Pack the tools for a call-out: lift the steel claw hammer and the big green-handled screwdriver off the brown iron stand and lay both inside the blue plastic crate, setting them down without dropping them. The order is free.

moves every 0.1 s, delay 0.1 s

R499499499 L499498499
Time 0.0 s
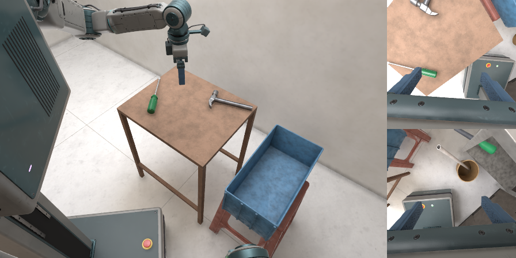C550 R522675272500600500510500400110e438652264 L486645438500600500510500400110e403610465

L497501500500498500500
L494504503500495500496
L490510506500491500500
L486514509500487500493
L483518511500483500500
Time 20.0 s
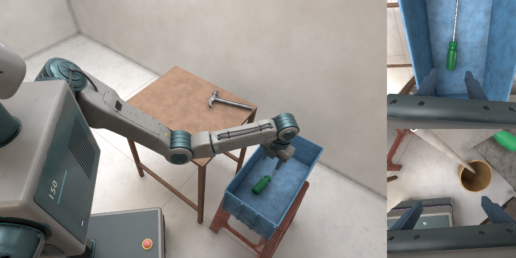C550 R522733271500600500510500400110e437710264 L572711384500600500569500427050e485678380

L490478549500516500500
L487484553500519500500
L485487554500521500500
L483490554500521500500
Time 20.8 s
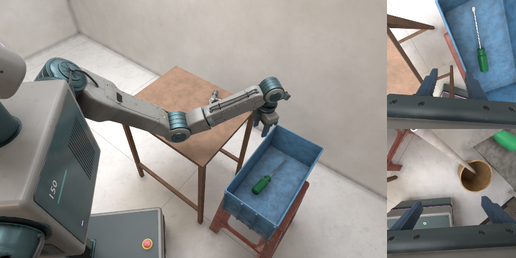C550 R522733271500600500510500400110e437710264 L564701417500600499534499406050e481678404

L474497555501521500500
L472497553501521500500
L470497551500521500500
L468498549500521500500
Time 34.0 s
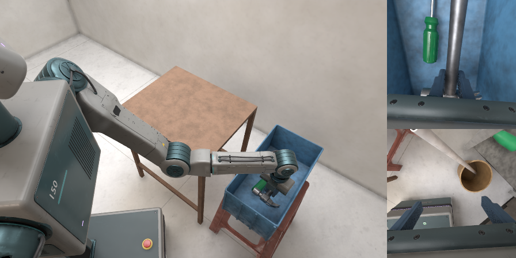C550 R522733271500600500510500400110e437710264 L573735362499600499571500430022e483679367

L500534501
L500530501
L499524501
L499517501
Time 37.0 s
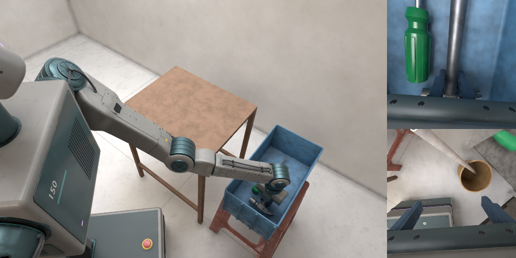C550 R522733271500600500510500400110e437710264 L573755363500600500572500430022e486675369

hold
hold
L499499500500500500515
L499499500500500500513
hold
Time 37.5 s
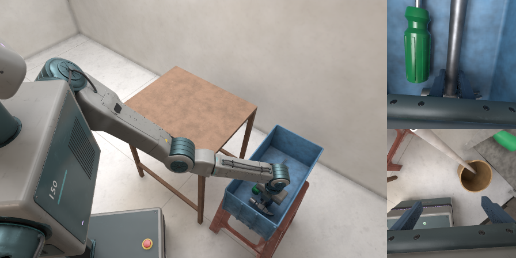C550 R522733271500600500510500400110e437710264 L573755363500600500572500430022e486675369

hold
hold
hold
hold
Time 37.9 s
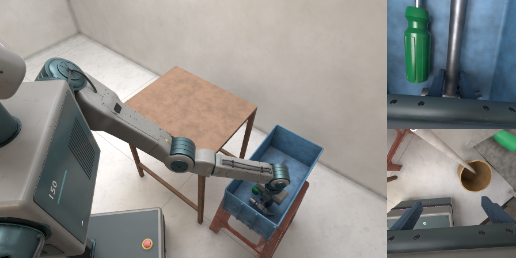C550 R522733271500600500510500400110e437710264 L573755363500600500572500430034e486675369

hold
L499497500
L499492500
L499484500
L499474501
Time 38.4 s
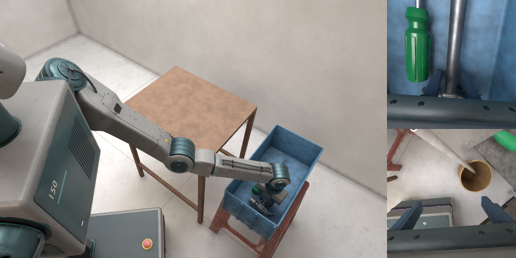C550 R522733271500600500510500400110e437710264 L573754362500600500572500430035e486675369

L499466501
L499458501
L499453500500500500519
L499449500
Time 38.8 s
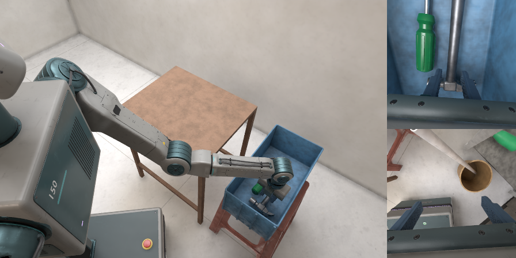C550 R522733271500600500510500400110e437710264 L573743363500600500572500430035e483678368

L500448501500500500537
L499450501
L499451501500500500533
L499450500
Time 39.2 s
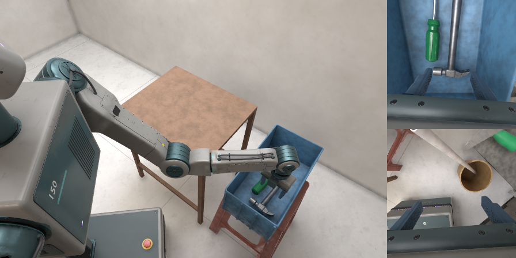C550 R522733271500600500510500400110e437710264 L573726363500600500572500430082e482679367

L499450500500500501515
L499452500
L498457500500500501504
L499465500
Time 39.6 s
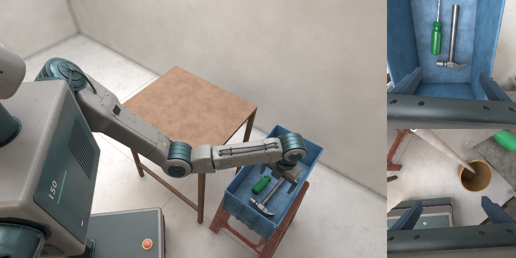C550 R522733271500600500510500400110e437710264 L573710363500600500572500430110e485676365

L500472500
L500483500
hold
hold
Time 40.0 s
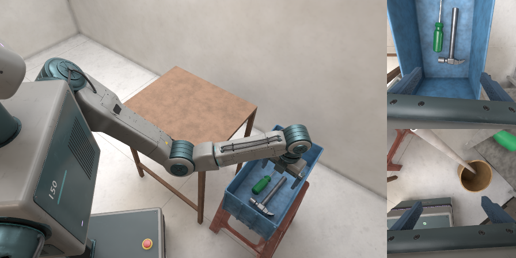C550 R522733271500600500510500400110e437710264 L573702363499600500572500430110e487674365

hold
hold
hold
hold
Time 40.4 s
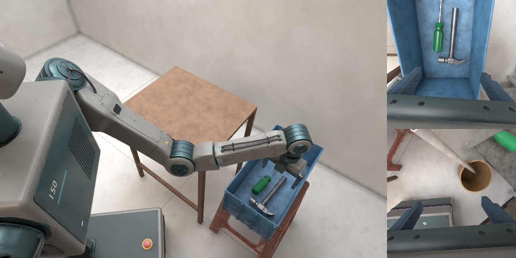C550 R522733271500600500510500400110e437710264 L573702363499600500572500430110e487673365

hold
hold
hold
hold
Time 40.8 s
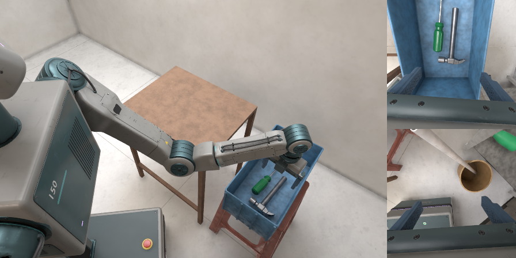C550 R522733271500600500510500400110e437710264 L573702363499600500572500430110e487673365

done
